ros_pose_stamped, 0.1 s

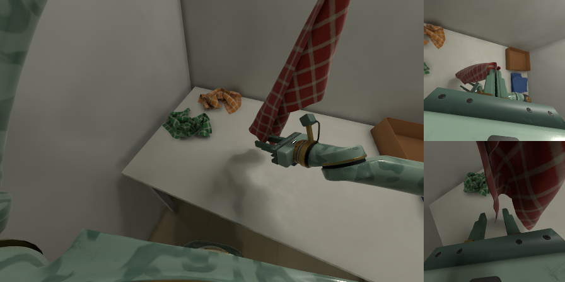R 463 -116 178, 62 58 -53, 68 -73 -1, 36. L 500 -122 609, 44 -54 -71, -40 -83 39, 2. Base. Head 9 52. Camera 147 11 550, 61 9 -78, 15 -99 0
right_pose: {position: {x: 0.4632, y: -0.1156, z: 0.1785}, orientation: {x: -0.815, y: -0.317, z: -0.450, w: 0.179}}
right_gripper: {position: 0.0357}
left_pose: {position: {x: 0.5004, y: -0.1217, z: 0.6092}, orientation: {x: 0.915, y: -0.138, z: 0.281, w: 0.253}}
left_gripper: {position: 0.0019}
base: {forward: 0.0000, left: 0.0000, turn_left: 0.000}
head: {pan: 0.151, tilt: 0.900}

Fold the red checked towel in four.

right_pose: {position: {x: 0.4638, y: -0.1158, z: 0.1789}, orientation: {x: -0.815, y: -0.317, z: -0.450, w: 0.179}}
right_gripper: {position: 0.0000}
left_pose: {position: {x: 0.5007, y: -0.1213, z: 0.6089}, orientation: {x: 0.915, y: -0.138, z: 0.281, w: 0.254}}
left_gripper: {position: 0.0000}
base: {forward: 0.0000, left: 0.0001, turn_left: 0.000}
